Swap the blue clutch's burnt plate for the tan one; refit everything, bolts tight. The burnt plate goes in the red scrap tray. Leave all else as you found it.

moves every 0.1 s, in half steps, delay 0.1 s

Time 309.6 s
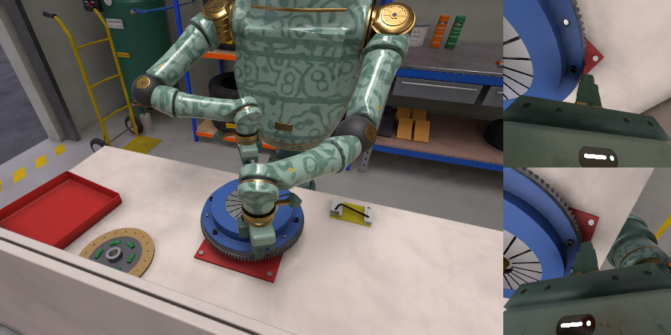C537 R502640428500600500482500598000e432575444 L507642353500600500518500402000e567584394

R468500477 L535500524
R458500490 L541500514
R489502505 L503500497
R536502521 L458502479503500501500
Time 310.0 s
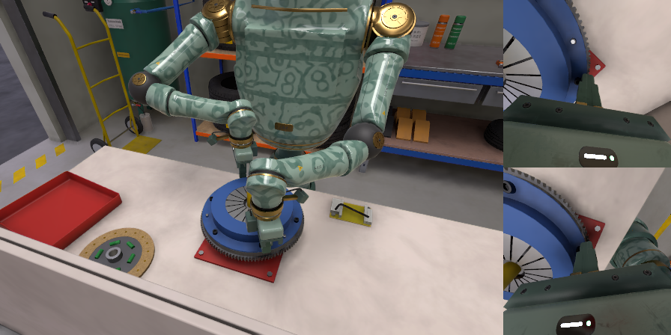C537 R497640424501600501481499598000e429573446 L513642357500600499518499402000e574590396

R537502510 L461498491
R502500484 L500498515
R470498481 L532498523
R458498488e472494530 L541500514
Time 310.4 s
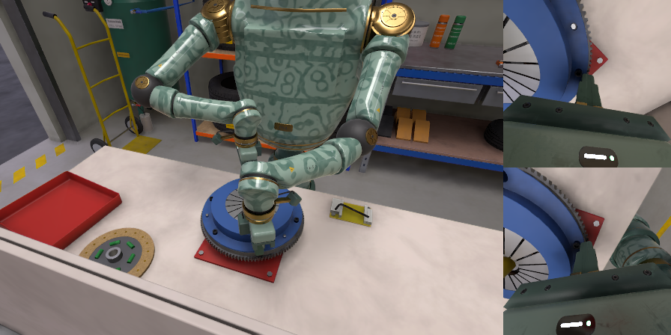C537 R501640425500600501482499598000e432575444 L509642356500600500518500402000e569587396

R492498506496502502500 L500500496
R536500521 L458500479
R534500507 L463498490
R501500482 L500498515
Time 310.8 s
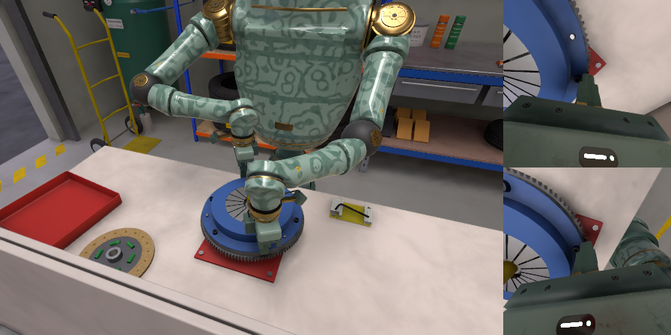C537 R500640426500600500482500598000e431575446 L509642355500600500518500402000e569587395

R470498481 L532498523
R458498490 L541498514
R492498506 L500500496
R536500521 L457500478
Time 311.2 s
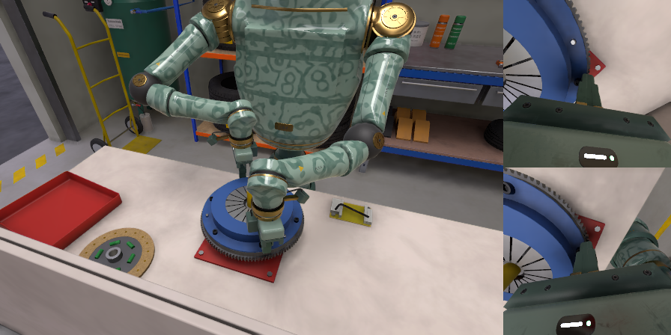C537 R497640424500600501482499598000e429574447 L513642357500600499518499402000e574590396

R534500507 L463498490
R501500482 L498498516
R470498481 L532500523
R458498488 L541500514
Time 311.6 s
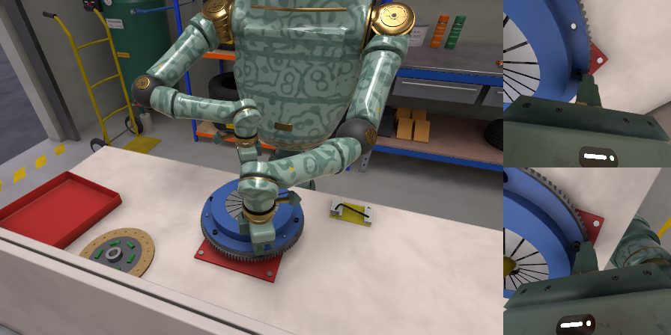C537 R501640425500600500482500598000e432575444 L508642356500600500518500402000e569587396

R491498504 L503500497
R536500521 L458500479
R535500509 L461498491
R501500482 L498498516
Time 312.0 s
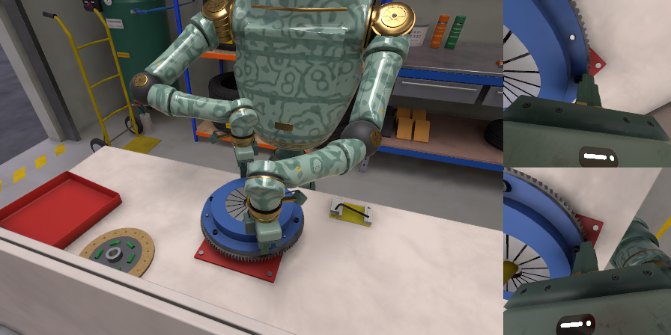C537 R501640426500600500482500598000e431575445 L509642355500600500518500402000e569587395

R470498481 L532498523
R458498490 L541498514
R491498504 L500498496
R536500521 L457500478
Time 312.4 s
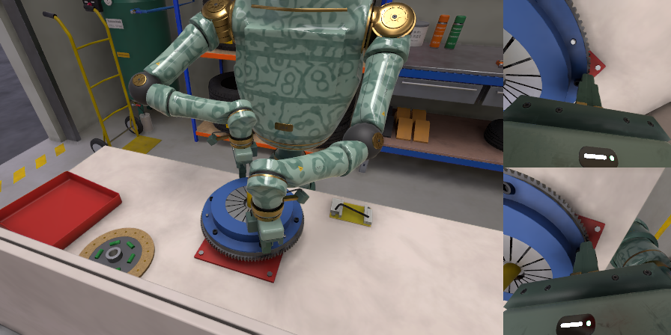C537 R497640424500600501482499598000e429574447 L513642357500600499518499402000e574591397

R534500507 L463498490
R499500483 L500498515
R470498481 L532498523
R458498490 L541498514
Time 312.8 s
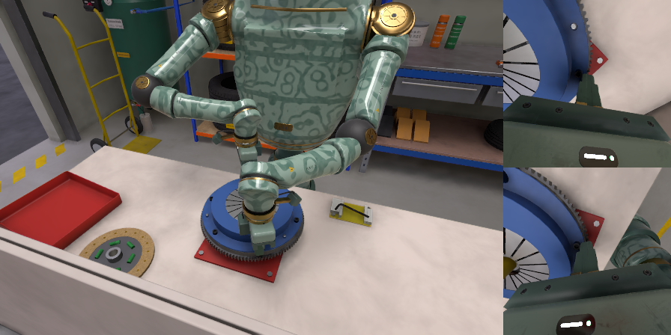C537 R501640425500600500482500598000e432575444 L509642356500600500518500402000e569588396

R492500506 L500498496
R536500521 L457500478
R534500507 L463498490
R501500482e504504498 L500498515
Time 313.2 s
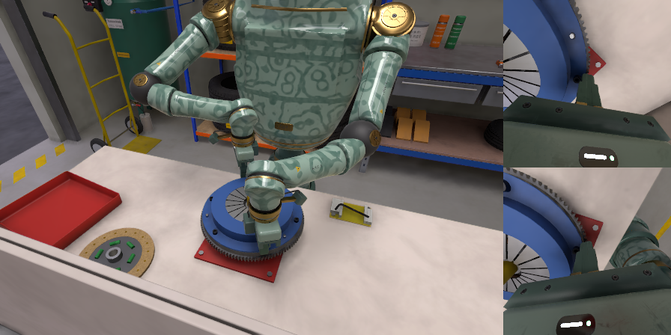C537 R501640426500600500482500598000e431575445 L509642355500600500518500402000e569587396

R470498481e480496518 L534498522
R456498489 L543498514
R487498506 L505498496
R530496524 L463496475
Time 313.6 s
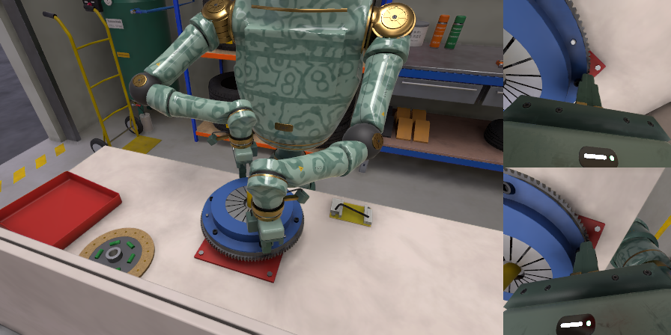C537 R497640424500600501482499598000e429574447 L513642357500600499518499402000e574591397

R535498524 L463494475
hold
hold
R501498502
